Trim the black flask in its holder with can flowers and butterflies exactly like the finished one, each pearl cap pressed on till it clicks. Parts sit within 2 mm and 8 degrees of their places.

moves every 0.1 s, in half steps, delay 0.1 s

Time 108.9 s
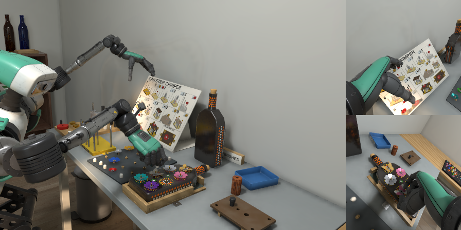C518 R490623480510598515584500446010t517529606i518563608m507544571r490540563l479540557e428582407 L469570609528593476408519467096t515512623i521394624m504394625r487393622l472396602e364578623

R505502493500538500500e515484528
R503502494500538500500
R503502494500536500500
R503502496498522501500
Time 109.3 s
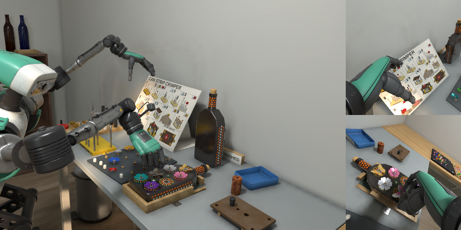C518 R491623478513598512567500425010t517529606i518563608m507544571r490540563l479540557e431579413 L469570609528593476408519467096t515512623i521394624m504394625r487393622l472396602e364578623

hold
hold
hold
R500506500500504500500
R502512499500508500500
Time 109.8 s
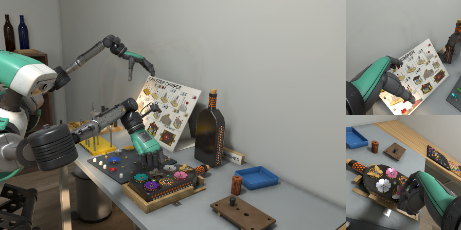C518 R492623478514599510562499421010t517529606i518563608m507544571r490540563l479540557e433579415 L469570609528593476408519467096t515512623i521394624m504394625r487393622l472396602e364578623

R502510499
hold
hold
R496502497500498500500
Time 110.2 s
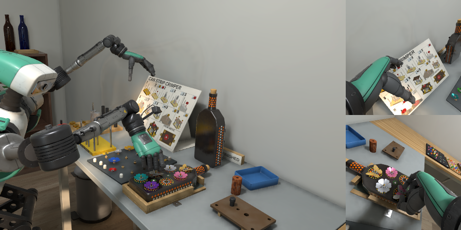C518 R492625477514599510559500419010t517529606i518563608m507544571r490540563l479540557e434579416 L469570609528593476408519467096t515512623i521394624m504394625r487393622l472396602e364578623

R495504496500496500500
R498504496
R499504498
R500506500
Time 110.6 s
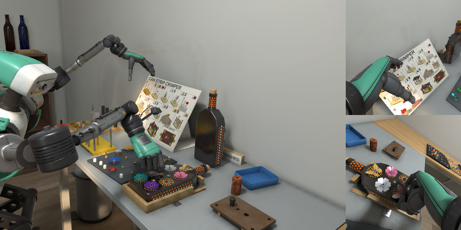C518 R492626477514599510560500420010t517529606i518563608m507544571r490540563l479540557e433580415 L469570609528593476408519467096t515512623i521394624m504394625r487393622l472396602e364578623

R500506500
hold
hold
hold
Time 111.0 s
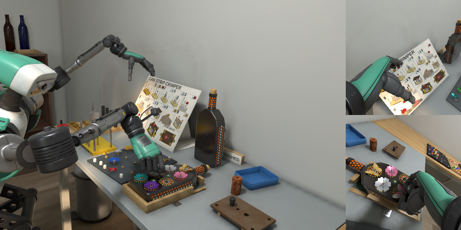C518 R492627477514599510560499420010t517529606i518564608m507544571r490540563l479540557e433580415 L469570609528593476408519467096t515512623i521394624m504394625r487393622l472396602e364578623

hold
R500504500
R500508500
Ri500499500
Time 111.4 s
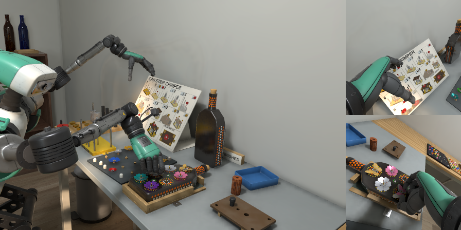C518 R492627477514599510560500420010t517529606i518564608m507544571r490540563l479540557e433580415 L469570609528593476408519467096t515512623i521394624m504394625r487393622l472396602e364578623

R500502500t500499500i500501500
Rt500498500i500502500
Rt500497500i500502500
Rt499495500i499505500m500500501r500500501l500500501
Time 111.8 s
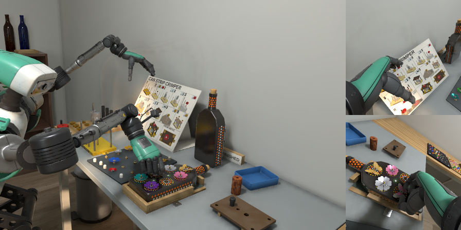C518 R492628477514599510560500420011t517528606i518564608m507544571r490540563l479540557e433581415 L469570609528593476408519467096t515512623i521394624m504394625r487393622l472396602e364578623

Rt500497500m500500502r500500502
Rm500500503r500500502l500500502
Rr500500502
hold
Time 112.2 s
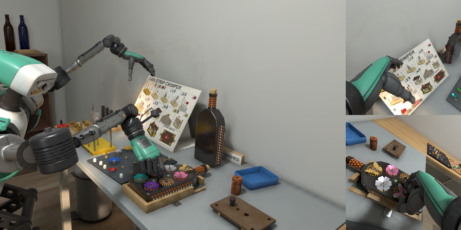C518 R492628477514599510560500420018t517524606i517569608m507544573r490540565l478540559e433581415 L469570609528593476408519467096t515512623i521394624m504394625r487393622l472396602e364578623

Rl500499501
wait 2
R500492500l501500500
R498484501500498500500t500498500i500503499
R497482504500490500500t500497500
R499484507498480501500i500503500
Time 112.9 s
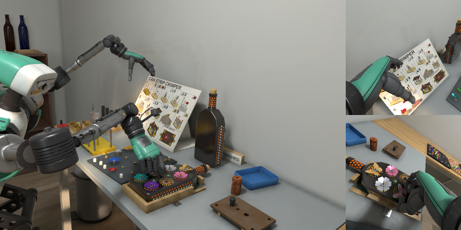C518 R492627477514599510560500420018t517524606i517570608m507544574r490540566l479539560e433580415 L469570609528593476408519467096t515512623i521394624m504394625r487393622l472396602e364578623

R498488513497470499500e490492489
R497490520497466499500
R495492525496464500500
R493494531496462500500
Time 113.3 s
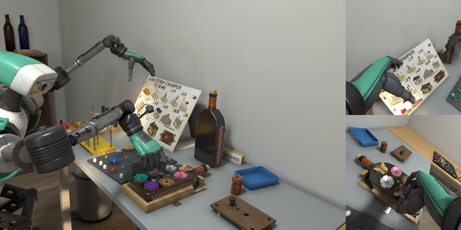C518 R491625480512599511575498434022t517521606i517573608m507544574r490540566l479539560e431579413 L469570609528593476408519467096t515512623i521394624m504394625r487393622l472396602e364578623

R492496536496462500500
R492498540496464500500
R492498545496464500500
R491498548497462499500
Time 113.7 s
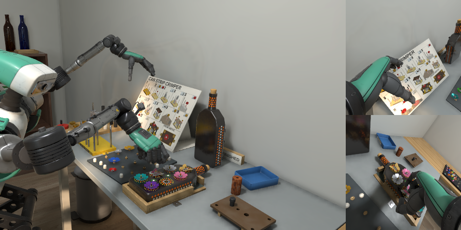C518 R490624487508599510590497456022t517521606i517573608m507544574r490540566l479539560e432580413 L469570609528593476408519467096t515512623i521394624m504394625r487393622l472396602e364578623

R490498550497462499500e504492512
R490500550496464500500
R489502553496464500500
R490504555498462501500
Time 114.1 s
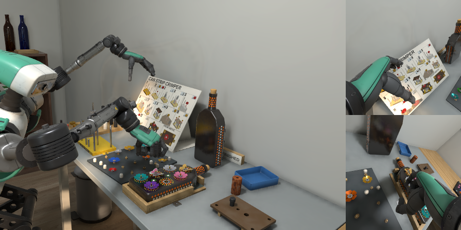C518 R488624498506599508598496483022t517521606i517573608m507544574r490540566l479539560e433578416 L469570609528593476408519467096t515512623i521394624m504394625r487393622l472396602e364578623

R489506553498462501500
R489504553496464500500
R489506553496464500500
R490508550497464499500e509498522
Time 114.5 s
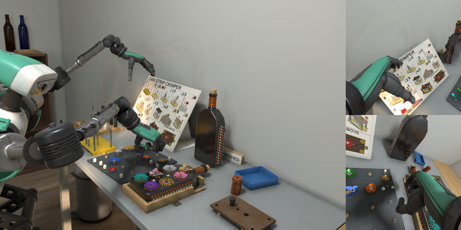C518 R485625509503600507599496510022t517521606i517573608m507544574r490540566l479539560e436579420 L469570609528593476408519467096t515512623i521394624m504394625r487393622l472396602e364578623

R489510549497462499500
R490510546497462499500
R491514543496464500500
R494516539496464500500
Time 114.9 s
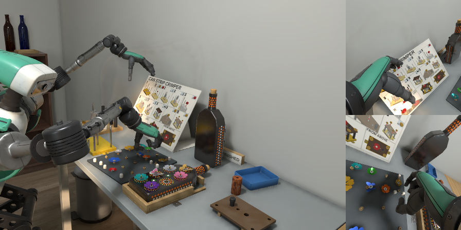C518 R483627520501600504593497537022t517521606i517573608m507544574r490540566l479539560e438580425 L469570609528593476408519467096t515512623i521394624m504394625r487393622l472396602e364578623

R494516535498462501500
R493518531498462501500
R494520523497464499500
R496522518497468499500e506508511
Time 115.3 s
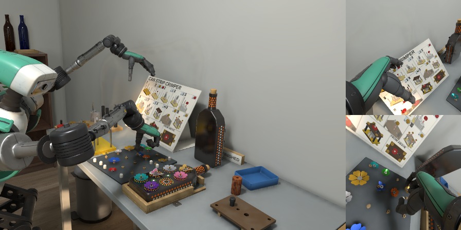C518 R482630527500600502581499558022t517521606i517573608m507544574r490540566l479539560e440583428 L469570609528593476408519467096t515512623i521394624m504394625r487393622l472396602e364578623

R497524511498480501500
R498522505
R500516500
R500506500
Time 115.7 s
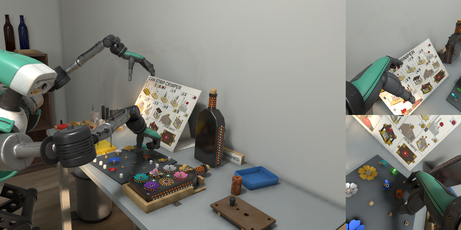C518 R481636530500600500569500573022t517521606i517573608m507544574r490540566l479539560e441584430 L469570609528593476408519467096t515512623i521394624m504394625r487393622l472396602e364578623

hold
hold
R499506498
R501512497
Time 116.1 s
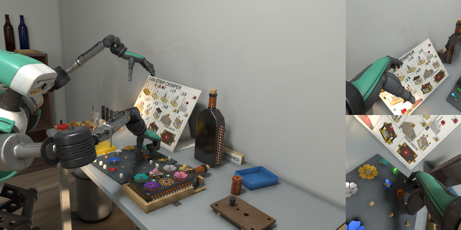C518 R481637530500600500569500573022t517521606i517573608m507544574r490540566l479539560e441585430 L469570609528593476408519467096t515512623i521394624m504394625r487393622l472396602e364578623

R501514497
R499512498
R499510498
R500506500
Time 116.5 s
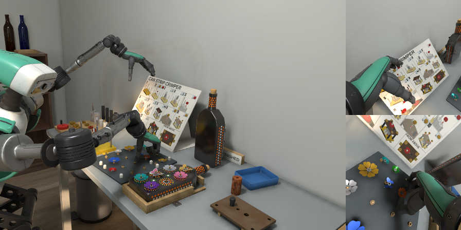C518 R481640530500600500569500573022t517521606i517573608m507544574r490540566l479539560e441586430 L469570609528593476408519467096t515512623i521394624m504394625r487393622l472396602e364578623

hold
hold
Rt500503500i500497500
Rt500505500i500495500
Ri500495500
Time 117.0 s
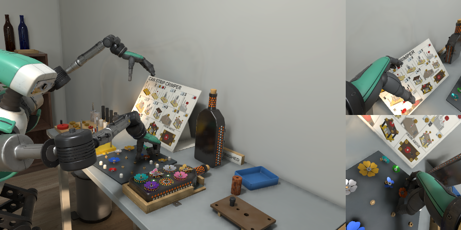C518 R482640530500600500569500573021t517522606i517572608m507544574r490540566l479539560e442587430 L469570609528593476408519467096t515512623i521394624m504394625r487393622l472396602e364578623

Ri500495500
Ri500495500
Rt501502500i501495500
Rt500499500i500499499
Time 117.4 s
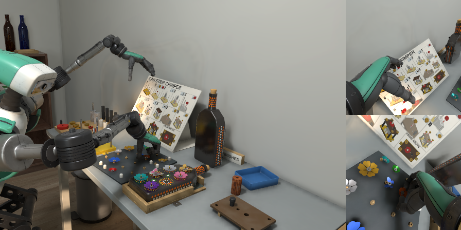C518 R482640530500600500569500573014t517526606i517566608m507544574r490540566l479539560e442586430 L469570609528593476408519467096t515512623i521394624m504394625r487393622l472396602e364578623

Rm500500499r500500499l500500499
Rt500501499i500498499m500500498r500500498l500500498
Rm500500497r500500497
Rt500502500r500501498l500501498
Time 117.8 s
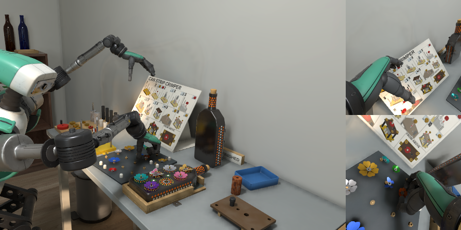C518 R482640530500600500569500573014t517525606i518565607m507544573r490540565l479539559e442586430 L469570609528593476408519467096t515512623i521394624m504394625r487393622l472396602e364578623

hold
hold
R500494500
R499484498
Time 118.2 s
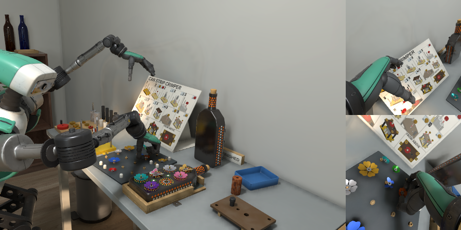C518 R482640530500600500569500573013t517526607i517565608m507544571r490541563l479540557e442586430 L469570609528593476408519467096t515512623i521394624m504394625r487393622l472396602e364578623

R501468497500496500500
R502456490500492500500
R505450466500482500500
R506450438500472500500
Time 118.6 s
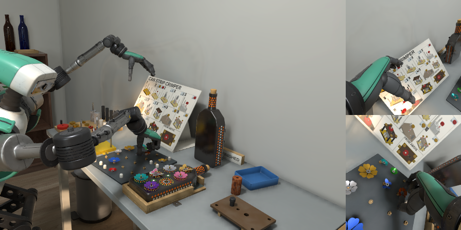C518 R482634529500600500567500574013t517526607i518565608m507544571r490541563l479540557e441585429 L469570609528593476408519467096t515512623i521394624m504394625r487393622l472396602e364578623

R509458414500468500500e472504433
R510468402500470500500
R512474399500472500500
R511480397498474501500
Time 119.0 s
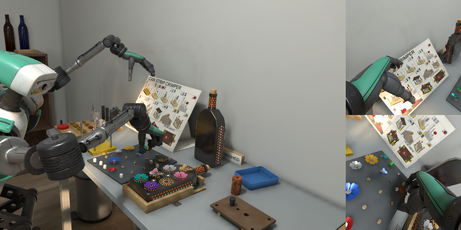C518 R484626513500600500550500587013t517526607i518565608m507544571r490541563l479540557e435586416 L469570609527593476408519467096t515512623i521394624m504394625r487393622l472396602e364578623

R513488396498476501500
R513492396498476501500
R512494394498476501500e467512459
R510496395498474501500e468506465
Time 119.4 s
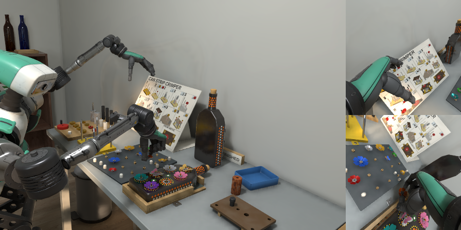C518 R486622491500600500533500594013t517526607i518565608m507544571r490541563l479540557e428591404 L469570609528593476408519467096t515512623i521394624m504394625r487393622l472396602e364578623

R511498397500474500500
R512500399500472500500
R511506409498470501500
R510508425498470501500
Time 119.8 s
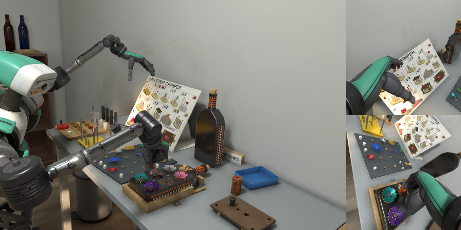C518 R489622469500600501515499599013t517526607i518565608m507544571r490541563l479540557e422594398 L469570609528593476408519467096t515512623i521394624m504394625r487393622l472396602e364578623

R506512452498478501500
R503514476498488501500
R501510493498494501500
hold
